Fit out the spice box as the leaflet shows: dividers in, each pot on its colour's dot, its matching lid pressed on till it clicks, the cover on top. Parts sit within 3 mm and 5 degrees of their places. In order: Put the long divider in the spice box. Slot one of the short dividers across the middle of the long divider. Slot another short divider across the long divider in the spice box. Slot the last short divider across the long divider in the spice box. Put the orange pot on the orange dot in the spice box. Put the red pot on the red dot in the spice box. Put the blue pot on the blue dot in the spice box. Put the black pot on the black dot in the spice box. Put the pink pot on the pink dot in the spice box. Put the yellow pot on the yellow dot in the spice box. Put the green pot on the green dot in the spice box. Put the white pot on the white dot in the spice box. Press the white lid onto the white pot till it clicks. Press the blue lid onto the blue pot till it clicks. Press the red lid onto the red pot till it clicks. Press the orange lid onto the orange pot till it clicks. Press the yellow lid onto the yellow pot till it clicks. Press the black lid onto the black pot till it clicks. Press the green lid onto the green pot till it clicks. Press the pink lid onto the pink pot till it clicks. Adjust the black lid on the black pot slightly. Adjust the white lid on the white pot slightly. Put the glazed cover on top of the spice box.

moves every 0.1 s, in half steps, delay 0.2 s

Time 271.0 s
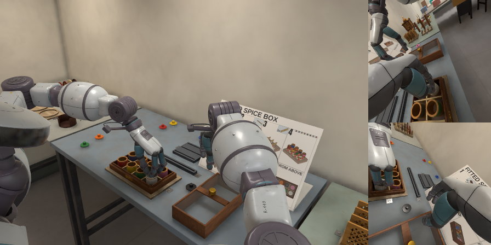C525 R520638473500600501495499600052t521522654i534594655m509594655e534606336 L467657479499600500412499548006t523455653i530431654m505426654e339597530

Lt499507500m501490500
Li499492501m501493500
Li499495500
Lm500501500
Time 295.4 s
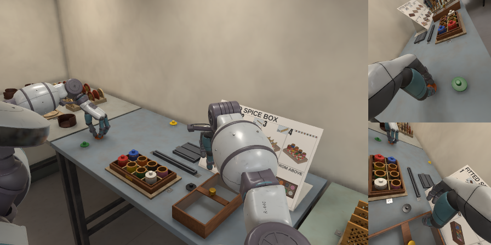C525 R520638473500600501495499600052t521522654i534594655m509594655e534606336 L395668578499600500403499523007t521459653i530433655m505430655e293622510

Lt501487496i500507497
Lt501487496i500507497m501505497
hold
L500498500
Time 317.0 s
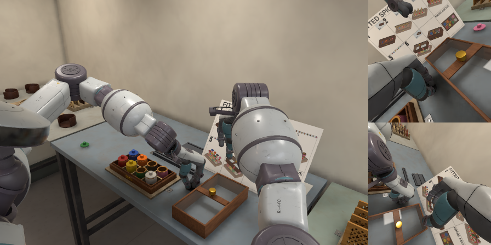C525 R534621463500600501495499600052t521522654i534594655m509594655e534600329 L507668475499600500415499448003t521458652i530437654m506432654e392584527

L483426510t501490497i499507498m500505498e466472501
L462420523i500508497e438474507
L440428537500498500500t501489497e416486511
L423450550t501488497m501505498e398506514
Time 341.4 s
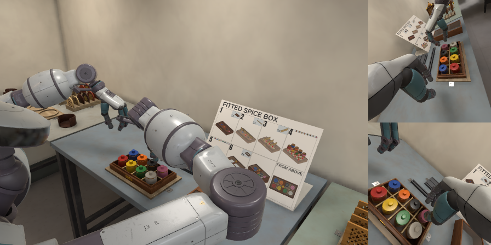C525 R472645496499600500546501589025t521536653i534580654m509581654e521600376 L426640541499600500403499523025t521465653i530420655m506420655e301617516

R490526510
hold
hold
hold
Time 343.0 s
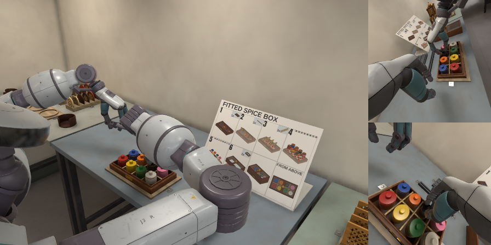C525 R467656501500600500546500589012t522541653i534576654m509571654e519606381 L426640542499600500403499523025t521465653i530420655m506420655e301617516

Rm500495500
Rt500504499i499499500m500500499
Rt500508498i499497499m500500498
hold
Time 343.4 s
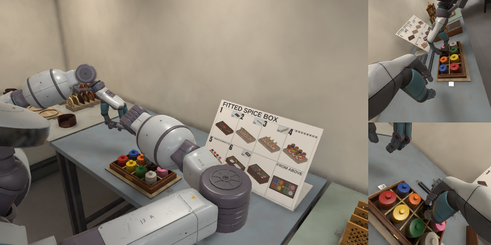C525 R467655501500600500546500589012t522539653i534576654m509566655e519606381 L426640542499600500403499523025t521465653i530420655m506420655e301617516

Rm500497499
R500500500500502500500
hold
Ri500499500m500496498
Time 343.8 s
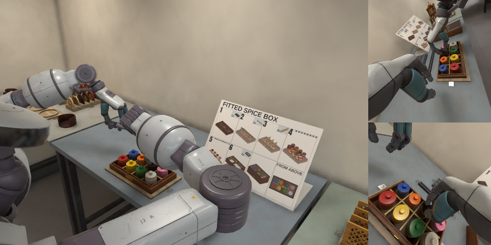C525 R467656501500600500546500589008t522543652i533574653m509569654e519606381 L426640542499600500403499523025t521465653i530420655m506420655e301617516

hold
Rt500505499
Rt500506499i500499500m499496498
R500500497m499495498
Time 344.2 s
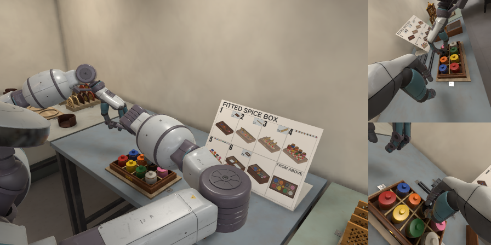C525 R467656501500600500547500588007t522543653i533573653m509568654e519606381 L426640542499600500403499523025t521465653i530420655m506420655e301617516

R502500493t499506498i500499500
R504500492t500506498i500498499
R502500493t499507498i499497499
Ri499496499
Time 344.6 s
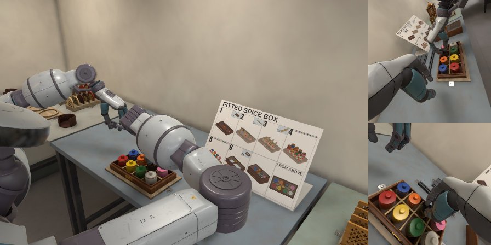C525 R467656501500600500547500588004t523546652i533573654m508566653e520606380 L426640542499600500403499523025t521465653i530420655m506420655e301617516

Rt499506499m500498500
hold
Rt500506498
Rt500507498i500495499m500497499
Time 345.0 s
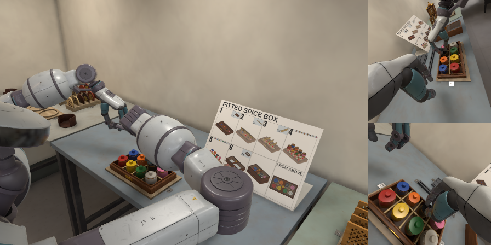C525 R467656500500600500547500588003t522546652i533573654m508565653e520606380 L426640542499600500403499523025t521465653i530420655m506420655e301617516

R499502498
R498502497
R498504497
R499508498t500508497i499495498m500496498
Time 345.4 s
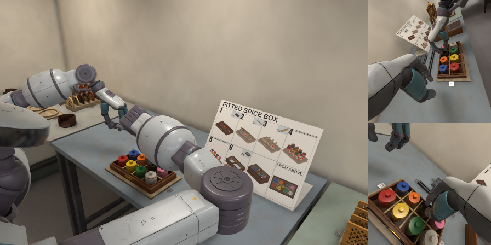C525 R467656500500600500547500588002t523547652i534572654m508565654e520606379 L426640542499600500403499523025t521465653i530420655m506420655e301617516

Rt500507498m500497499
R500508500t500509497i498494498m500496498
Rt500510497
Rt500511496i498493498m500496498
Rt500508498i499495499m500497499
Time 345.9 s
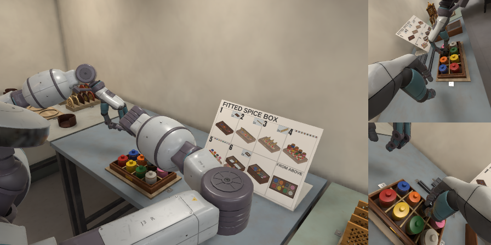C525 R467656500500600501547500588001t523547652i533572654m509564653e520606379 L426640541499600500403499523025t521465653i530420655m506420655e301617516

R500506500t500503499i500498499m500499499
R500502500t500499500i500501500m500501500
hold
R500500500t500499500i500501500m500501500
Rt500499500i500501500m500502500
Rt500497500i500504500m500504500
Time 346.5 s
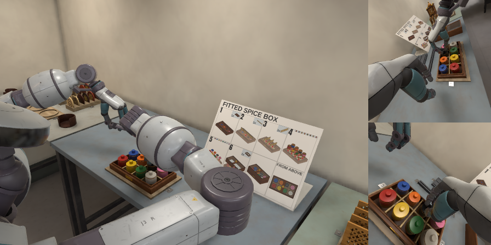C525 R467656500500600500547500588004t523545652i534573654m509565653e520606379 L426640542499600500403499523025t521465653i530420655m506420655e301617516

R500500500t500493500i500508500m500511501
Rt499492501i500510500m500517501
hold
R500496500i500502500m500505500
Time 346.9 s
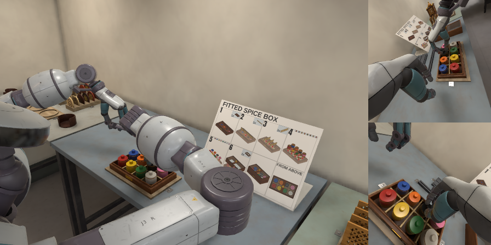C525 R467656500500600500547500588015t523541652i534579654m509573654e520606379 L426640542499600500403499523025t521465653i530420655m506420655e301617516

R500482500i500498500
R499466496t500499500e500476497
R499450476i500497501e507464482
R500446447
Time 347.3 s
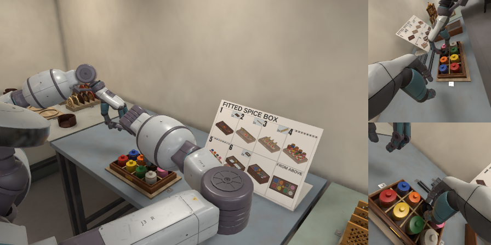C525 R467653500500600500547500588025t522536653i534583654m509581654e520604379 L426640542499600500403499523025t521465653i530420655m506420655e301617516

R501464422
R501494412
R502520433e523508450
R501530464
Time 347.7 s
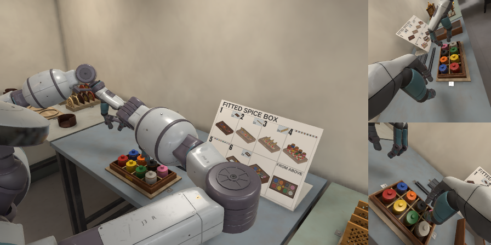C525 R467645488500600501547499588024t522536653i534580655m509581654e525600369 L426640542499600500403499523025t521465653i530420655m506420655e301617516

R499524488
hold
hold
hold
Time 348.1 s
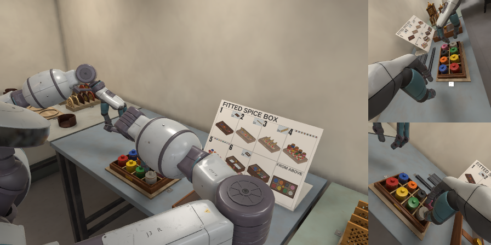C525 R467650481500600501547499588024t522536653i534580655m509581654e526602365 L426640542499600500403499523025t521465653i530420655m506420655e301617516

R500514500t500502500i500497500
R500528500497498500500t500505500i500493500m500496501
R500534500
R500526500500500500500t500505500i500493499m500496500
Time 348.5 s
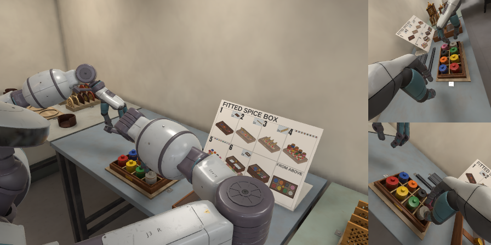C525 R467652481500600500546500589021t522538653i534577655m509580654e526604366 L426640542499600500403499523025t521465653i530420655m506420655e301617516

Rt500505500i500493500m500494500
Ri500494500
R500500500t499500500i500494500m500495500
R500502500i500495500m500494500
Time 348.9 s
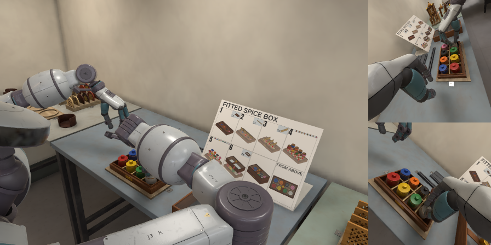C525 R467655481500600500546500589008t522544653i534569655m509573655e526606366 L426640542499600500403499523025t521465653i530420655m506420655e301617516

hold
Rt500503499i499498499m500499499
Rt501510497i499497498m500498498
Rt501515496i498495497m500496497
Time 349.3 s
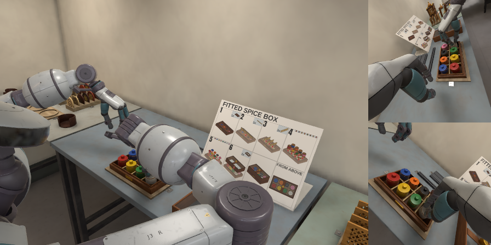C525 R467655481500600500546500589005t521542654i534565655m509569655e526606366 L426640542499600500403499523025t521465653i530420655m506420655e301617516

Rt501515495i498494497m500494497
hold
R502500499t501513496i499494498
R503500498
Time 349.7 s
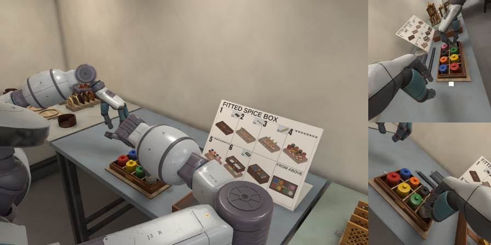C525 R467656481500600500546500589002t522545653i533564654m509570654e526606366 L426640542499600500403499523025t521465653i530420655m506420655e301617516

R503502498m499493497
R502502496
hold
hold
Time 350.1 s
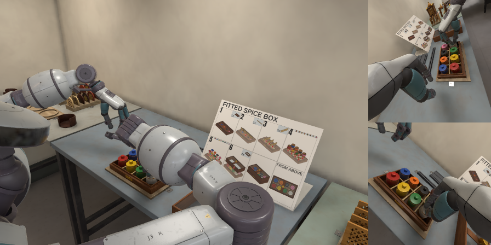C525 R467656480500600500546500589000t522546653i534563654m508571654e527606365 L426640542499600500403499523025t521465653i530420655m506420655e301617516

hold
R498500501
R497502502
R498504501
R498508501
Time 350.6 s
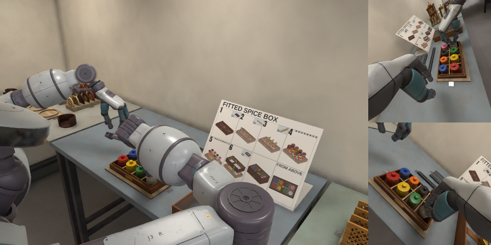C525 R467656480500600500546500589000t522546653i534563654m508570654e527606365 L426640542499600500403499523025t521465653i530420655m506420655e301617516

R500508500
hold
hold
R500506500t500509497i499497499m500494497
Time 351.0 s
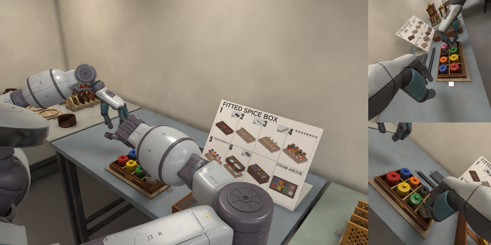C525 R467656480500600500546500589000t522546653i534563654m508570654e527606365 L426640541499600500403499523025t521465653i530420655m506420655e301617516

R500502500t500503499i500499500m500498499
R500500500t500499500i500501500m500501500
hold
R500500500t500499500i500501500m500501500e500492500
Rt500499500i500501500m500501500
Rt500497500i500504500m500503500
Rt500493500i500512501m500507500
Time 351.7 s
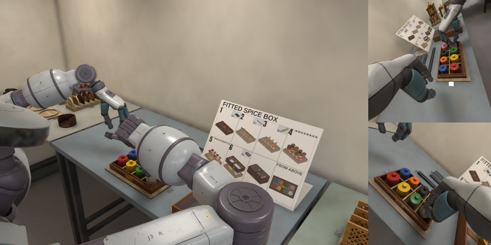C525 R467656480500600500546500589004t522544653i534564654m508572655e527605365 L426640542499600500403499523025t521465653i530420655m506420655e301618516

Rt500491500i501516500m501511499
Rt500494501i500518500m501508500
Rt500498500i499515499m501503500
R500500500i499503500m500498500
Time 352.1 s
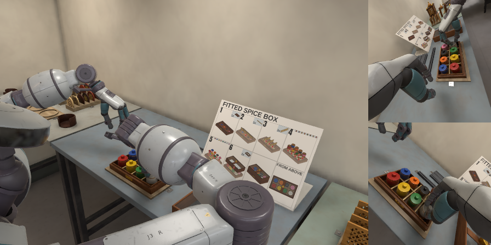C525 R467656480500600500546500589022t521537653i534576654m509581654e527605365 L426640542499600500403499523025t521465653i530420655m506420655e301618516

R500498500t500498500i500499501m500500501
R500484500t500494500i500500501m500504500
R502468499
R516450491i500502500
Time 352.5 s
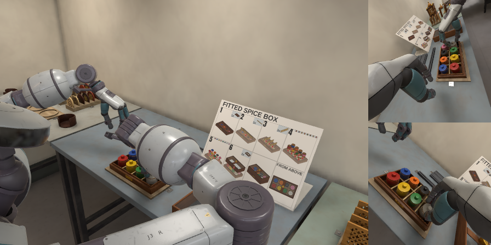C525 R467655480500600500546500589028t521535653i533584654m509582655e527605365 L426640542499600500403499523025t521465653i530420655m506420655e301618516

R536440481t500498500
R564444465500502500500e519470438
R586462451e523480418
R598480444500502500500e527498402
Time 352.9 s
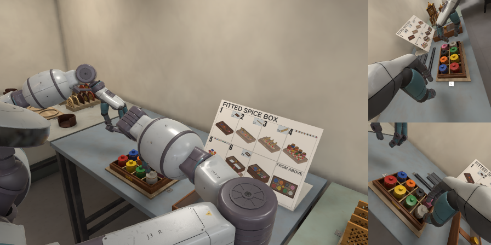C525 R472645478500600500546500589036t521530653i533586655m509586654e529600359 L426640542499600500403499523025t521465653i530420655m506420655e301618516

R602492443500502500500e522506403
R601498444e518508407
R601498444498504501500e515510406
R601502444e510512413
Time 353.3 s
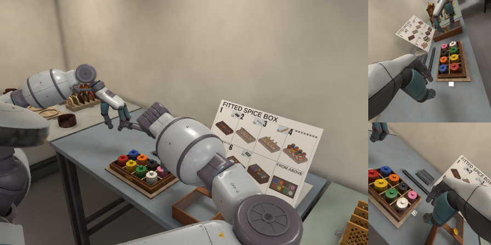C525 R491641467500600500548500588036t521530653i533586655m509586654e533600339 L426640542499600500403499523025t521465653i530420655m506420655e301617516

R601506444500504500500e506514415
R593514448e504520422
R582520453e501520432
R557524470
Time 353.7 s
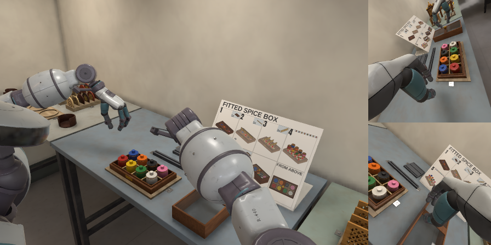C525 R511642456500600500550500587036t521530653i533586655m509586654e535603321 L426640542499600500403499523025t521465653i530420655m506420655e301618516

R531528484
R511524494
hold
hold
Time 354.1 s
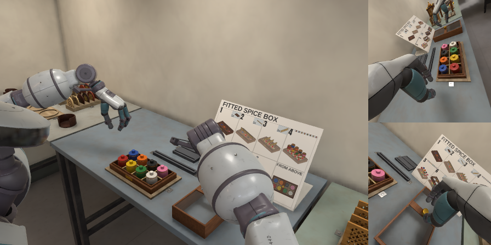C525 R522647450500600500550500587036t521530653i533586655m509586654e535607315 L426640541499600500403499523025t521465653i530420655m506420655e301617516

hold
R498516501t500503500i500497500m500497500
R498532501t500505500i500495500m500495500
R500540500
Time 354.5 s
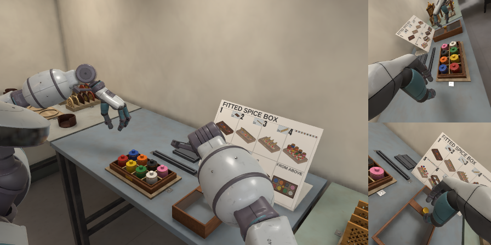C525 R522648450500600500550500587035t521530653i533585655m509586654e535607315 L426640542499600500403499523025t521465653i530420655m506420655e301617516

R502532499t500504500i500495500m500495500
R500518500t500503500i500495500m500495500
Rt500503500i500495500m500495500
Rt500504500i500495500m500495500
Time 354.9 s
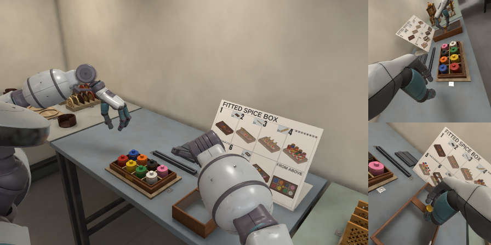C525 R522655450500600500550500587023t522536653i533579655m509579654e535611314 L426640542499600500403499523025t521465653i530420655m506420655e301617516

Rt500501500i500495500m500495500
Rt500499500i500495500m500495500
Rt500501500i500499500m500499500
Rt501510498i499497498m500497498
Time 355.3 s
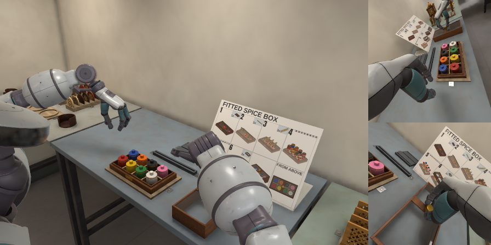C525 R522655450500600500550500587018t521536653i534573655m509574655e535611315 L426640542499600500403499523025t521465653i530420655m506420655e301617516

Rt502519495i499494497m499494497
R499498498t502524492i498490496m499491495
R500488500t502522493e500486500
R500472500i498489497m499490496
R497450502
R492434506500496500500
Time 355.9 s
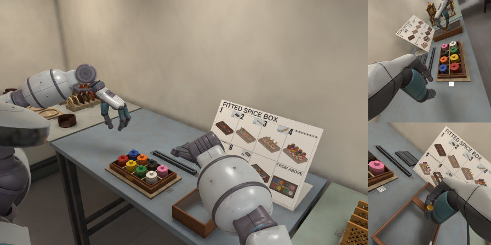C525 R522654450500600500550500587014t522540653i533574654m509573654e535609314 L427640542499600500403499523025t521465653i530420655m506420655e301617516

R484430512500486500500i498489496m500491496
R474432519500476500500e499466516
R469444526500470500500
R466454528500468500500
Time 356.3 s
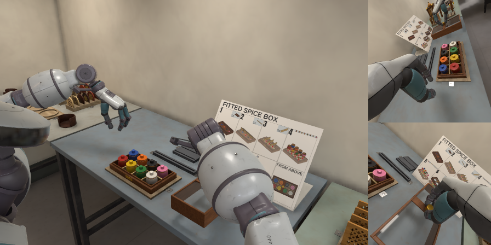C525 R520642452500600500544500590013t522540653i534573655m508573654e535603317 L426640542499600500403499523025t521465653i530420655m506420655e301617516

R463468528501468502500
R460474530503468500500
R458480531501470502500
R460484533500470500500e499498536
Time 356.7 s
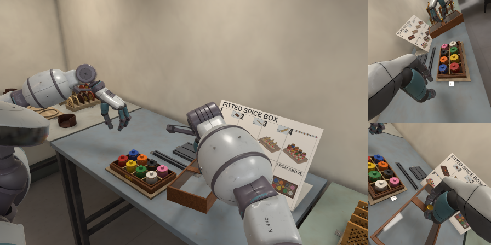C525 R512633457500600500523500597013t522540653i533573655m508573654e535601323 L426640542499600500403499523025t521465653i530420655m506420655e301617516

R458488534500470500500e499498538
R457490532503468500500e497502540
R457492532501468502500
R457492532501468502500
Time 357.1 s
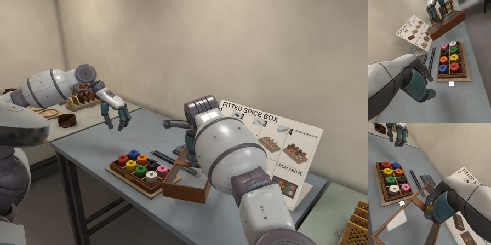C525 R504631464500600500502500600013t522540653i533573655m509573654e534601331 L426640542499600500403499523025t521465653i530420655m506420655e301617516

R455498534500470500500
R455498534500470500500
R456498535501470502500
R458498534501468502500e492510549
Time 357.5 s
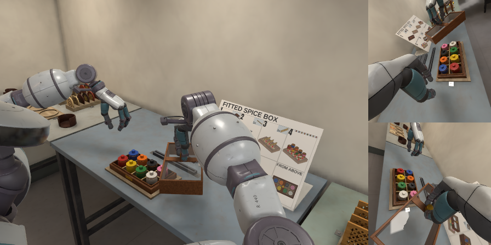C525 R495630470500600501480499598013t522540653i533573655m509573654e533604340 L426640542499600500403499523025t521465653i530420655m506420655e301617516

R457498532503468500500e490508550
R455498534502468499500e488508551
R455496534500470500500e484510559
R455498534500470500500e483510558
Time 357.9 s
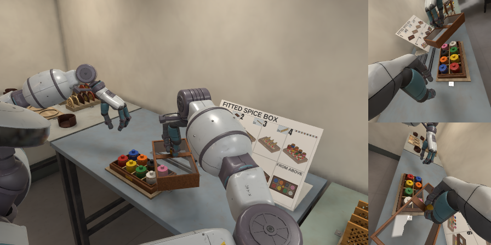C525 R486630477499600502458498591013t522540653i533573655m509573654e531606351 L426640542499600500403499523025t521465653i530420655m506420655e301617516

R455498534501470502500e482510556
R457500532501468502500e480510557
R457500532500468500500
R456500535502470499500
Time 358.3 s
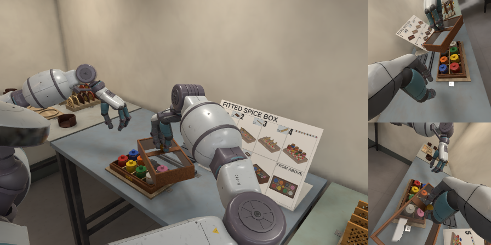C525 R477630484499600502439498580013t522540653i533573655m509573654e528608363 L426640542499600500403499523025t521465653i530420655m506420655e301617516

R455498534502470499500t501521493i498489496
R455500534500470500500
R450502537500470500500
R444506542500472500500e462502569
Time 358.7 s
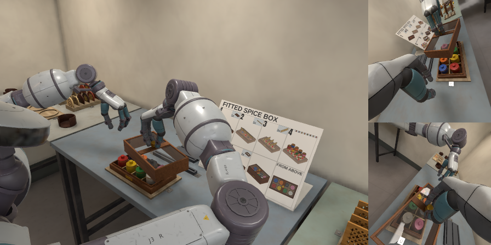C525 R469630491499600502423498564013t521540653i534573655m509573654e522610375 L426640542499600500403499523025t521465653i530420655m506420655e301617516

R447510540500480500500e466500558
R460516533500490500500e474504542
R484528519500496503500e486522521
R507538510499500508500e497532502
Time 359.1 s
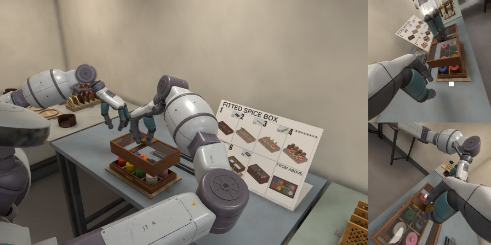C525 R458632499498600501414498550013t521540653i534573655m509573654e515611387 L426640542499600500403499523025t521465653i530420655m506420655e301618516

R515538504497500510500e501534494
R514530502499500508500e500526497
R504514502
R500504500
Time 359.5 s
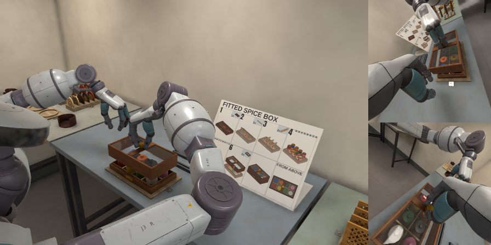C525 R459639501493600500413494550013t521540653i534573655m509573654e515617388 L427640542499600500403499523025t521465653i530420655m506420655e301617516

R499498498
hold
L500500500
hold
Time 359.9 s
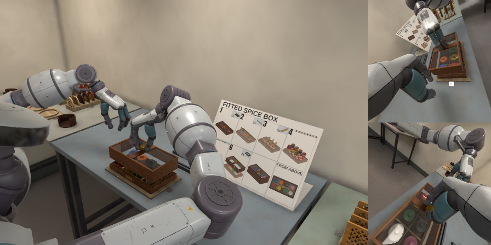C525 R459641501492600500413493550013t521540653i534573655m509573654e515618387 L426640542499600500403499523025t521465653i530420655m506420655e301617516

R502498499498500501500
R504502499497502502500
R506506498498504504500
R504510499
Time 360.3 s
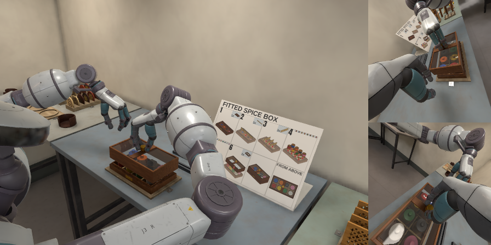C525 R459641501491600499414493550013t521540653i534573655m509573654e515618387 L426640542499600500403499523025t521465653i530420655m506420655e301617516

R502510499
R500508500
R497506500
R494502499
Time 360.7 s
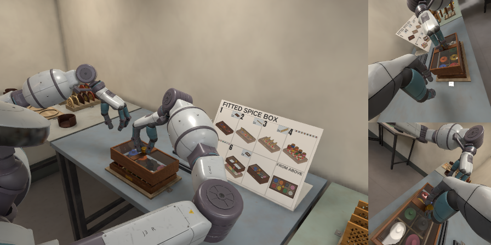C525 R460644501490600499414492551013t521540653i534573655m509573654e515620387 L426640542499600500403499523025t521465653i530420655m506420655e301617516

R493500498
R490496497
R490498497
R490498497
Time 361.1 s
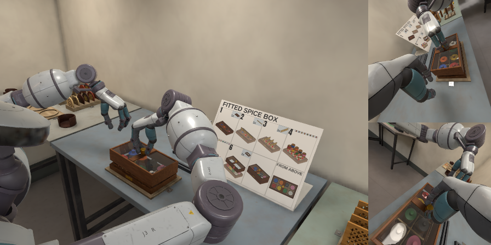C525 R459644501490600499414492551013t521540653i534573655m509573654e515621387 L426640542499600500403499523025t521465653i530420655m506420655e301617516

R493502498500500497500
R493504498501500494500
R494504499502500493500
R496504498502500493500
